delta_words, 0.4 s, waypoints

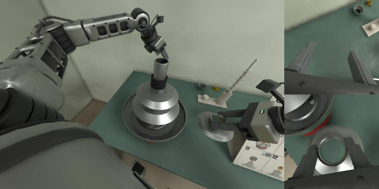R 268 295 171, -39 79 47, 76 0 64, 53. L 107 213 516, 56 76 33, 50 0 -86, 64. Base. Head 35 45. Camera 494, 0 71 71, 100 0 0

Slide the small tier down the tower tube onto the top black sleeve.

R left 65 up 144 away 32 tipaway 0 close 10 L right 0
